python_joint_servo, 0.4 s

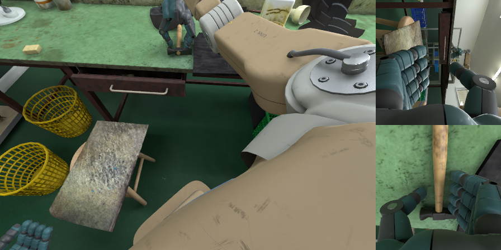R joints 69 41 37 -152 105 -63, 695 -483 776, 1 0 -100, -64 -77 0, 52, tips 0 -41 180, 43 37 183, 14 37 183, -14 37 183, -43 37 183. L joints -1 38 54 145 -84 55, 423 383 581, 58 -81 3, -2 3 100, 49, tips 0 39 180, 43 -36 183, 14 -36 183, -14 -36 183, -43 -36 183. Torso joints 311. Camera 110 -44 1193, 40 -34 -85, -65 -76 0
right.servo_j([1.200, 0.708, 0.645, -2.653, 1.835, -1.098])
right.gripper.move(0.052)
right.move_thumb(0.000, -0.041, 0.180)
right.move_index(0.043, 0.037, 0.183)
right.move_middle(0.014, 0.037, 0.183)
right.move_ring(-0.014, 0.037, 0.183)
right.move_little(-0.043, 0.037, 0.183)
left.servo_j([-0.013, 0.671, 0.944, 2.530, -1.460, 0.965])
left.gripper.move(0.049)
left.move_thumb(0.000, 0.039, 0.180)
left.move_index(0.043, -0.036, 0.183)
left.move_middle(0.014, -0.036, 0.183)
left.move_ring(-0.014, -0.036, 0.183)
left.move_little(-0.043, -0.036, 0.183)
torso.move(0.311)

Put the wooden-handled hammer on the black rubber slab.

right.servo_j([1.194, 0.706, 0.649, -2.651, 1.831, -1.095])
right.gripper.move(0.042)
right.move_thumb(0.000, -0.036, 0.180)
right.move_index(0.043, 0.031, 0.183)
right.move_middle(0.014, 0.031, 0.183)
right.move_ring(-0.014, 0.031, 0.183)
right.move_little(-0.043, 0.031, 0.183)
left.move_thumb(0.000, 0.038, 0.180)
